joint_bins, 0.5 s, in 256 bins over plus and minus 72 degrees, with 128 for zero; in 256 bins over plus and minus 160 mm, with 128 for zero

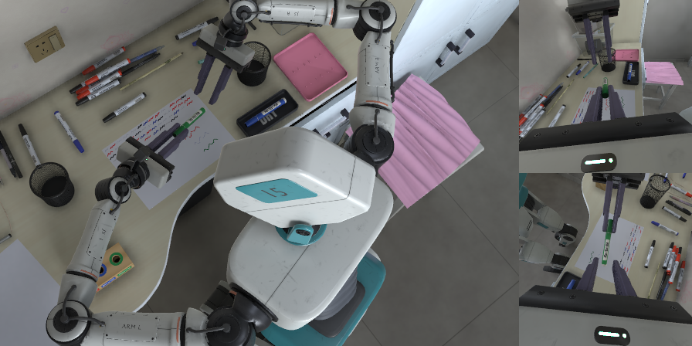R joints 95 62 -91 99 -60 74 -58, 458 -197 914, -2 55 -84, 100 4 1, 34. L joints 79 37 -94 102 -54 26 -54, 453 -84 891, 4 -90 -43, -100 -4 0, 14. Torso joints 278. Base. Camera 15 337 2335, 14 -30 -94, -80 -60 7

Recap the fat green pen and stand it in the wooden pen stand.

134 134 133 119 133 145 121 120 168 155 114 148 119 162 161 1 128 128 128 128
